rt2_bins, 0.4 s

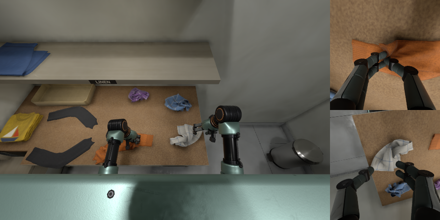R 381 -201 972, 9 17 -98, 9 98 18, 49, tips 0 -34 146, 12 32 146, -12 32 146. L 372 187 841, 1 -16 -99, -9 98 -16, 0, tips 0 6 146, 12 -4 148, -12 -3 146. Base. Head 0 58. Camera 121 0 1618, 53 0 -85, 0 -100 0

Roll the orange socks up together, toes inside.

0 128 128 128 128 128 128 157 128 128 128 128 128 128 128 128 128 138 118 129 111 125 130 255 128 128 128 128 128 128 128 128 128 128 128 128 128 128
